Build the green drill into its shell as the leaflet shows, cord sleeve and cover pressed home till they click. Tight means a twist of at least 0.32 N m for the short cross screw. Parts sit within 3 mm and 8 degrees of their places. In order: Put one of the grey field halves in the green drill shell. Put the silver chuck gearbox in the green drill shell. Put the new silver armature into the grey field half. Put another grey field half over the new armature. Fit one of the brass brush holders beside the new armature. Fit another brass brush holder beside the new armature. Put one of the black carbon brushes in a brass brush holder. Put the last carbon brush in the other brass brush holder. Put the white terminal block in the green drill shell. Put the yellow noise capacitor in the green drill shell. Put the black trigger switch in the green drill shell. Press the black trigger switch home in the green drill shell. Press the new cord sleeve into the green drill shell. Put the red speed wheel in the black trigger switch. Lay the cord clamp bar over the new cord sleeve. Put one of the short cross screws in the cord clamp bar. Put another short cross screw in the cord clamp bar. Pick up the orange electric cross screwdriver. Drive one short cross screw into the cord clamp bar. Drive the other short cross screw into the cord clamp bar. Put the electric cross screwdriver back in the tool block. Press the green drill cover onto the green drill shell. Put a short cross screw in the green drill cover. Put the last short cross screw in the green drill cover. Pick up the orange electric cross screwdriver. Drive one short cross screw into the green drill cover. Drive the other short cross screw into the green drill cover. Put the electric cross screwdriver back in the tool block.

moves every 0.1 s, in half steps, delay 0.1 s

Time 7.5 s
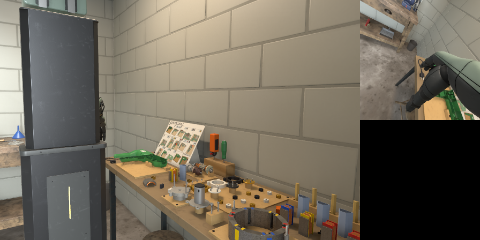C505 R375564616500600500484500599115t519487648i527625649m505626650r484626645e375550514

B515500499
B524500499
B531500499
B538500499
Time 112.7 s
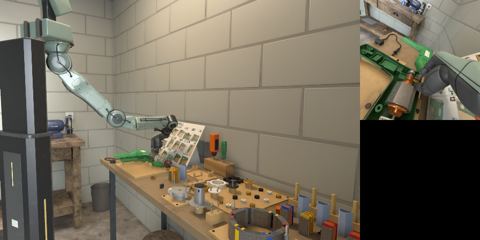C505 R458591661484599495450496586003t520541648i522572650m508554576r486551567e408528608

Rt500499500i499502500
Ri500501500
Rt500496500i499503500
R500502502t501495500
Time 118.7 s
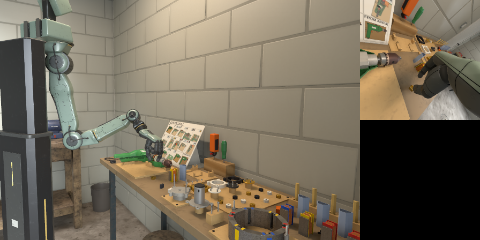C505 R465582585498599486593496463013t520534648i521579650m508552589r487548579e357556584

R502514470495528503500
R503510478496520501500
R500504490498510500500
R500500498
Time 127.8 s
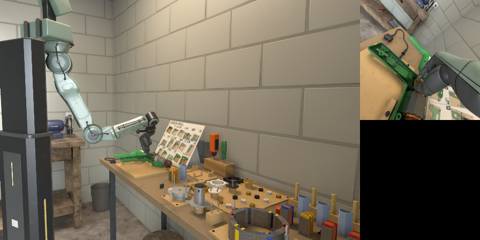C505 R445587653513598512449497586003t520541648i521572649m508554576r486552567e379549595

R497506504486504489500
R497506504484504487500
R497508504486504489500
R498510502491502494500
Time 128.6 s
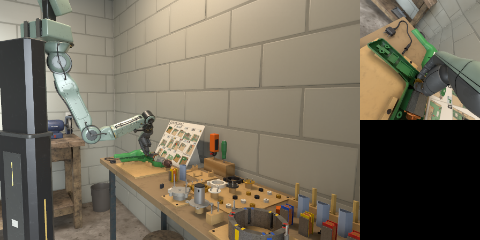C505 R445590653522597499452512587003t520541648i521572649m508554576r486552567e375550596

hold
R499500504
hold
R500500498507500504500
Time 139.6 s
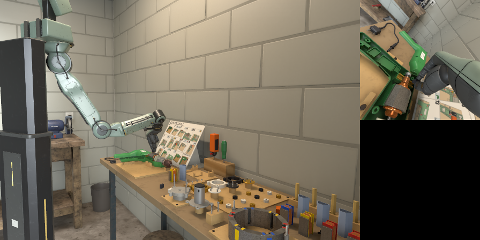C505 R456584661513598512450496587000t519543648i522566650m508555576r487551568e389544600

hold
hold
hold
hold
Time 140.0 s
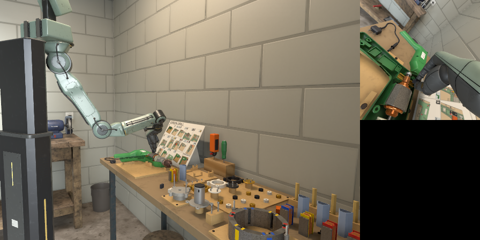C505 R456584661513598512450497587000t519543648i522566650m508555576r487551568e389544600

hold
R498504502493498494500
R497508504488496489500
R495510505484496488500
R495510505484498488500
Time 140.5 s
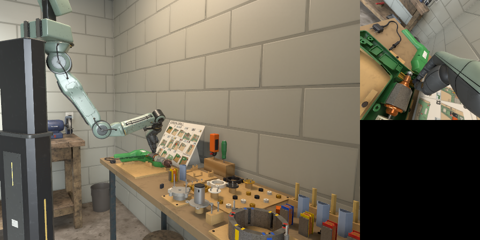C505 R456585661517598507449503586000t519543648i522566650m508555576r487551568e388544601

R497508504491498494500
R500508502
R500506500
R500506498
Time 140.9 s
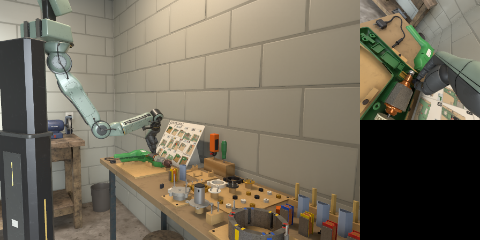C505 R456587661522598500448511585000t519543648i522566650m508555576r487551568e387544602

R498504500
R498502502
R497500504
Rt503510497
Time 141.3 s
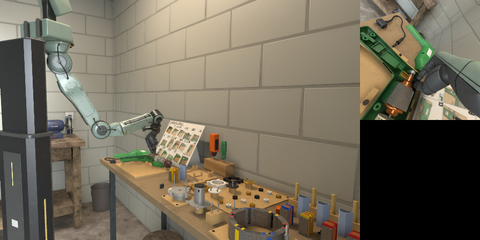C505 R455588661522598500448511585000t519543648i522566650m508555576r487551568e387544602

R500500498507500504500
R503500495514500509500
R504502493516500512500
R505502495514500509500
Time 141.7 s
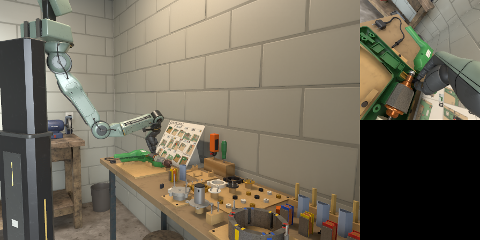C505 R455588661519598506448505585000t520543648i522566650m508555576r487551568e387544601

R505502497509500506500
R502502498
hold
hold
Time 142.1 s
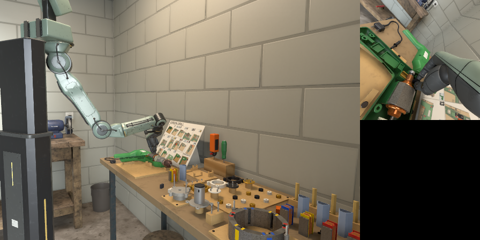C505 R456589661514598513447496585000t520543648i522567650m508555576r487551568e389544600

hold
R500504500
R500508500
hold
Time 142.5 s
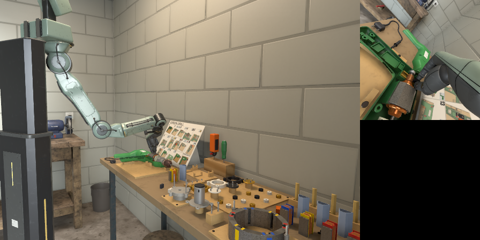C505 R456589661514598512447497585000t520543648i522567650m508555576r487551568e389544600

hold
hold
Rt501505499i501495499
Rt500499500i500499500
Ri500501500
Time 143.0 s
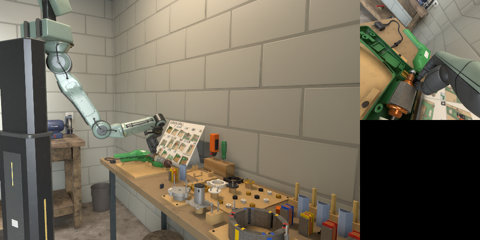C505 R456590661514598512447497585000t520543648i522567651m508555576r487551568e389544599

hold
Rt501500500i500501500
Rt501499500i500501500
Rt500498500i499502500
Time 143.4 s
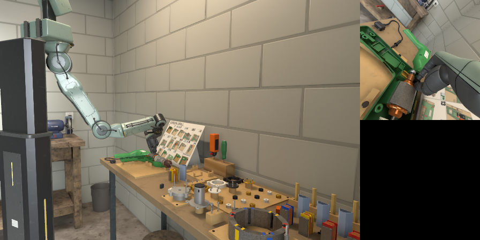C505 R456590661514598512447497585001t520541649i522568651m508555576r487551568e389544599

Ri500502499
Rt500497500
hold
Rt500495500i499502501
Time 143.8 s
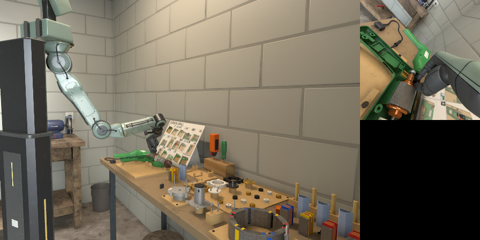C505 R456590661514598512447497585003t520540648i522570650m508555576r487551568e389544600

R498500500t500494500
R498500502
Rt500494501
R502500498t501495501i500500499
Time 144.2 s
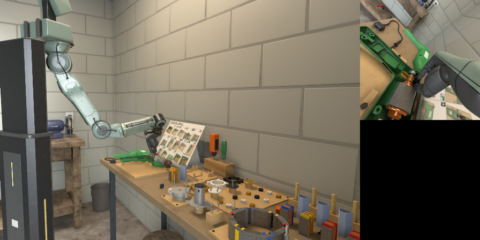C505 R456590661514598512447497585006t519538647i521572651m508554576r487551568e389544600

R504500501
R506498501
R505498503
R504498503
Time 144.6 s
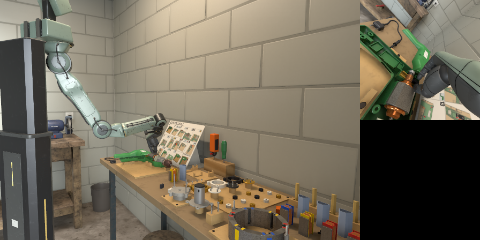C505 R456589662514598512447497585009t520535648i521572650m508554576r487551568e389544600

Rt500499501
hold
Rt500501500
Rt500502500
Rt500503499
Rt500503500i500502500m500498504r500498505
Rm500499504r500497508
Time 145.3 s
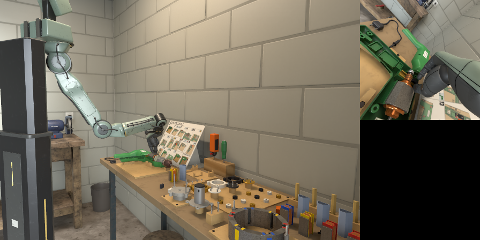C505 R457589662514598512447497585008t520536648i521572650m508554576r487551568e390543600

Rt500502500m500500507r500497508
R500490500t499501500m500500504r500499506
R500474500m500497506r500500504
R501464494500508502500t499499500i499502500m500498505
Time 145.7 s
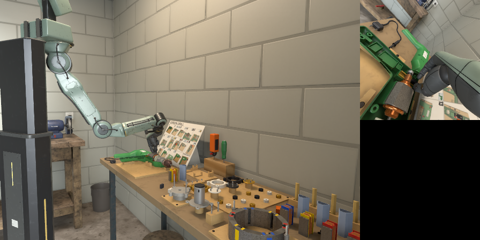C505 R457588662514598512447497585006t520538649i521574650m508553583r487548577e390543600

R503460486497522505500m500500506
R504464482496530507500t500499500m500501502r500500501
R504472480498534508500m500501502
R504478480498536508500
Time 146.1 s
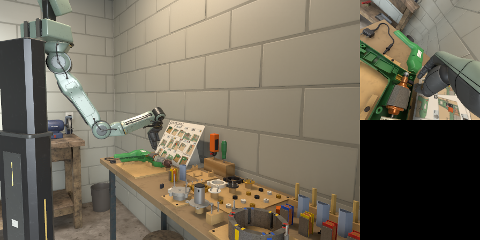C505 R457579659512599508463496593008t519537649i521576650m508552589r487548579e389544599

R504478480498536510500
R504478478498534510500
R506478479498534508500
R506478479498534508500
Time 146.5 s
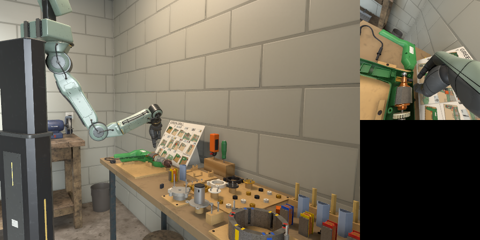C505 R458575654506600505490496599008t519537649i521576650m508552590r487548580e386546596

R504478478500536508500
R504478478500536508500
R504478478502534511500
R505480477502534509500
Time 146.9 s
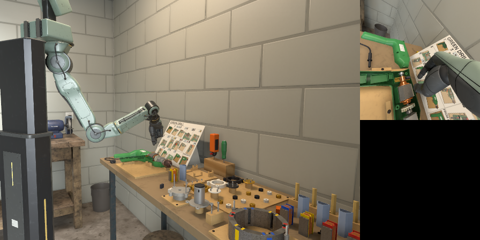C505 R459569649501600504518496598008t519537649i521576650m508552590r487548580e383548594

R505480477502534509500
R505478477502534509500
R505480475502536509500
R506482473505536507500
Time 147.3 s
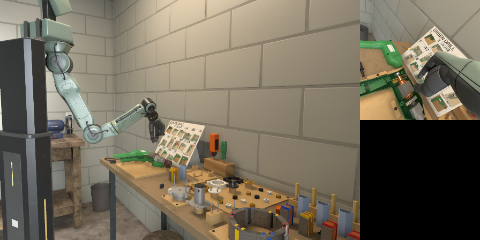C505 R460565644495600507544496590008t519537649i521576650m508552590r487548580e381549592

R506482471505534507500
R507482469505534507500
R505484468505534507500
R505486466505534507500
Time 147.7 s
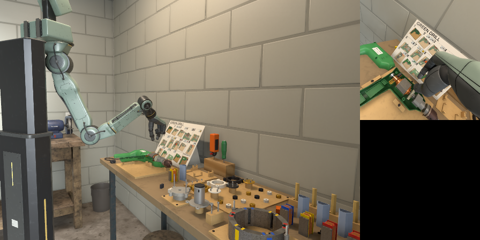C505 R461561637492599513567496574008t519537649i521576650m508552590r487548580e378550589

R506488462505536505500
R507488458507536506500
R507490455507534506500
R508492453507534504500
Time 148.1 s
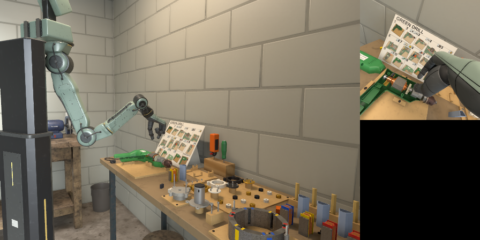C505 R463558629492598520585496553008t519537649i521576650m508552590r487548580e374552587

R509496449507534504500
R508500442507534504500
R510504435507534504500
R512510425508534502500
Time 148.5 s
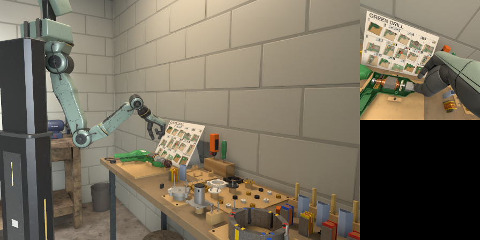C505 R465557617495596528596496529008t519537649i521576650m508552590r487548580e370553583

R514516413508536502500
R514520405508536502500
R515524401508534500500
R517524401506534499500
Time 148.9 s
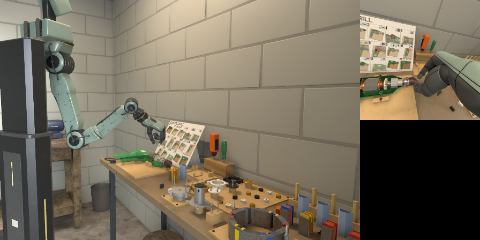C505 R468561597503593535600497502008t519537649i521576650m508552590r487548580e365555580

R515524401506536499500
R515524401508536500500
R515524401507536497500
R515524401507536497500
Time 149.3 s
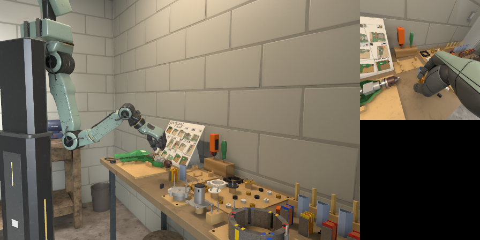C505 R472566575513591540597497475008t519537649i521576650m508552590r487548580e361555576

R515526401507536497500
R516524403507536497500
R516524405505534495500
R512520421503530495500
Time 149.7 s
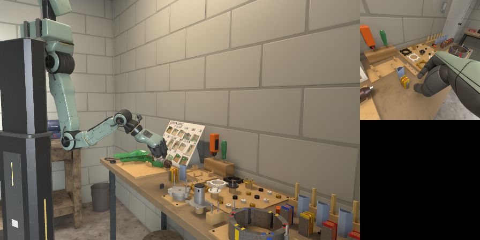C505 R476571553526588540586498450008t519537649i521576650m508552590r487548580e360555574

R508514444503522496500
R504508470500512498500
R502502488
hold
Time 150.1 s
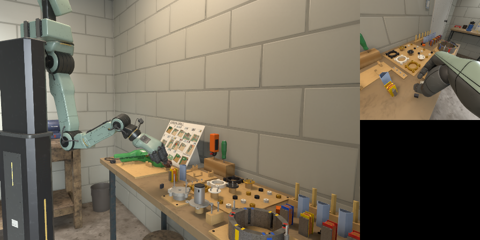C505 R478574542533586538579497438008t519537649i521576650m508552590r487548580e360555572

hold
hold
hold
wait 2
R500514500
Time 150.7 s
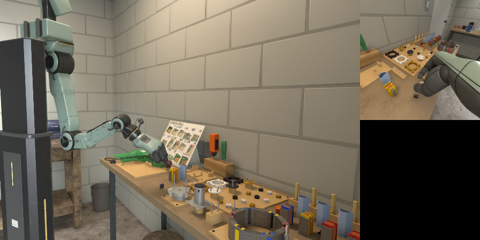C505 R478574542533586538579497438008t519537649i521576650m508552590r487548580e360555572

R500530500
R500552502
R498568502
R498576502
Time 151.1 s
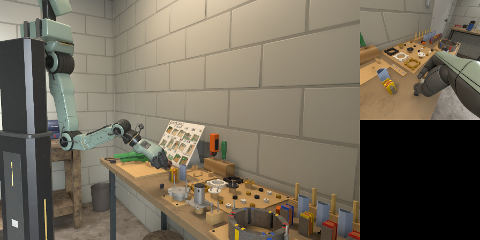C505 R478582543533586538579497439008t519537649i521576650m508552590r487548580e358556573

R498574500
R500564500
R498552500500500502500
R498536500
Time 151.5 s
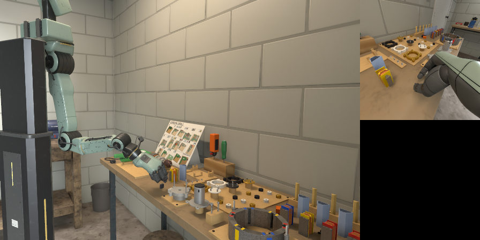C505 R478598543533586538579497439008t519537649i521576650m508552590r487548580e356556574

R500524500
R500512500
hold
hold
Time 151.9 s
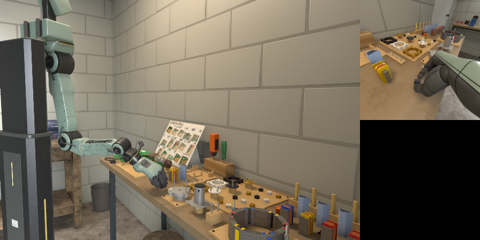C505 R478602543532587538579497439008t519537649i521576650m508552590r487548580e356556574

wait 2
Rt500503500i500497500
Rt500505500i500495500
Ri501495500
Rt500504500i501495500
Rt500504500i501495500
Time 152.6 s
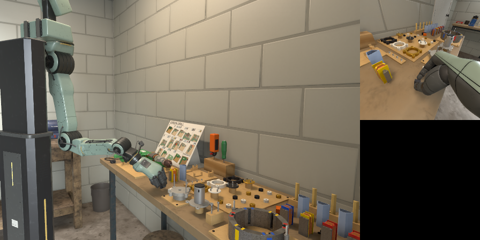C505 R478602543532587538579497439001t519542649i521571650m508552590r487548580e356556574

Rt500504500i500495500
Rt500501499i500498499
Rt501504498i501495498m500500499r500500499
Rt501509497i501492497m500499496r500500496
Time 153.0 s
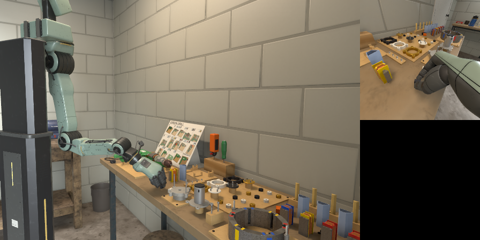C505 R478602543532587538579497439000t519543649i522569650m508552590r487548580e356556574

Rt501510497i501491497
Rm500500496r500500496
Rm500500496r500500497
Rm500500496r500500497
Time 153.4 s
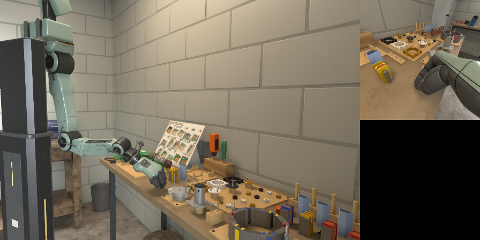C505 R478602543532587538579497439000t519544648i522568650m508552585r487548575e356556574

Rm500500496r500501497
Rm500500496r500501497
R500492502
R499480504m500500497r500501497
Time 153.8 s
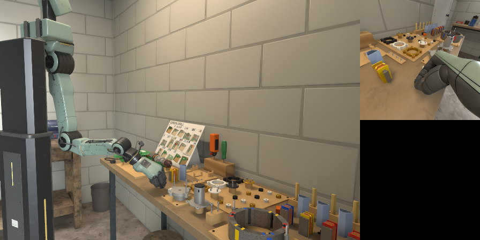C505 R478602543532587538579498439000t519544648i522568650m508552580r487549571e356556574

R494476521500502500500
R486478548500506500500m500501498r500501498
R478480575500508500500
R473480590500508500500m500502498r500502499
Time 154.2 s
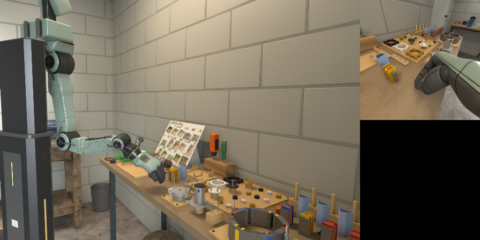C505 R476597550534587537577497436000t519544648i522568650m508553577r487550568e353557577

R472480596500510500500
R471480598500510500500
R471480598502508498500
R471480598502508500500
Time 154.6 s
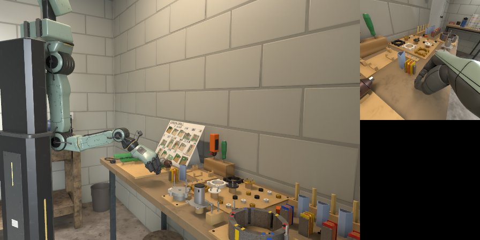C505 R469592571536587533572497430000t519544648i522568650m508554576r487552568e341557581

R472480596502510500500
R472482594502510500500
R473484592502508500500
R475482593502508500500
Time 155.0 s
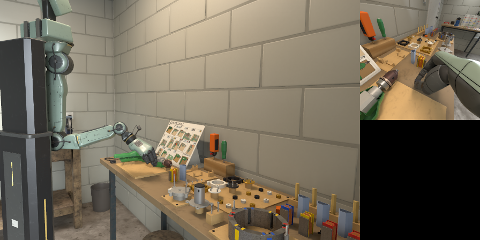C505 R463588592539587530566497425000t519544648i522568650m508554576r487552568e334557580

R474482595502508502500
R474480597502508502500
R473482599502508502500
R473482601502508502500
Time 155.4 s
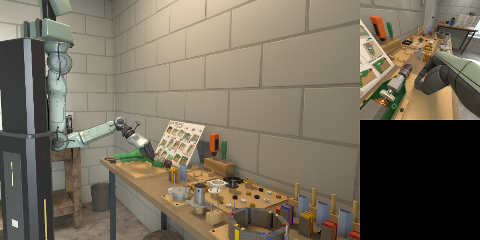C505 R457583613542587528560496420000t519544648i522568650m508554576r487552568e337557579

R473482601502508502500
R473480599502508502500
R473482599502508502500
R473482599502508502500
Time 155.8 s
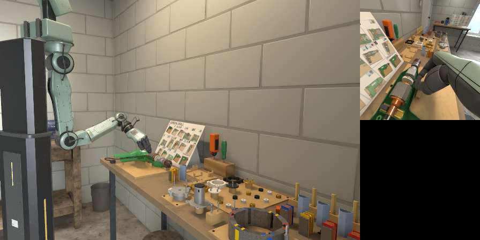C505 R450579635544586525554497416000t519544648i522568650m508554576r487552568e346557585

R477490589502508502500
R484512568502506502500
R489530545499504504500
R496536520
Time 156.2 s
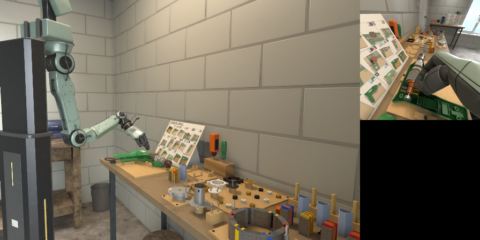C505 R446579652545586522549497413000t519544648i522568650m508554576r487552568e352556596

R499530504
R500516498502498500500
hold
hold
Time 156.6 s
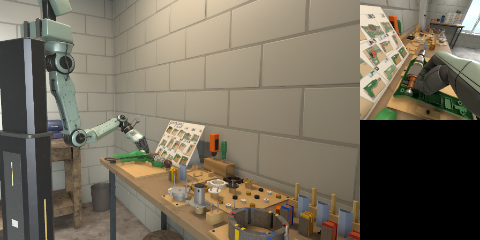C505 R445584653545587522549497413000t519544648i522568650m508554576r487552568e353556597

hold
hold
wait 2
R500504500507502506500
R500508498514502509500
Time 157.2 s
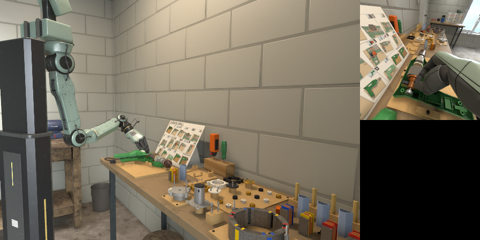C505 R445584653544587523549498413000t519544648i522568650m508554576r487552568e353556597

R503510496516502510500
R503510495514502509500
R501510496509500506500
R500510498
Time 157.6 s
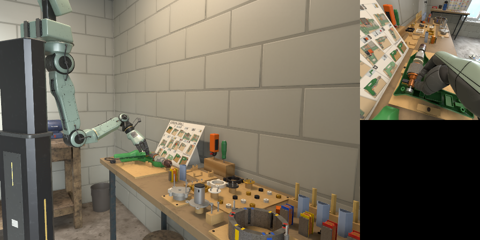C505 R446587653538587532547512412000t519544648i522568650m508554576r487552568e353556595

R500506502
R500504502
R502504498
hold
